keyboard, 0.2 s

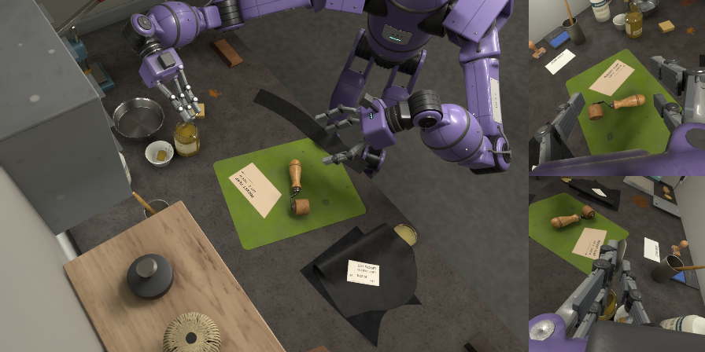R -126 964 772, 56 42 -71, -74 -13 -66, 11. L 230 940 679, -79 61 2, 3 0 100, 100. Camera 1148, 7 85 52, 100 -8 0

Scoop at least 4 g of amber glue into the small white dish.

R> a2 f19 w2 x11
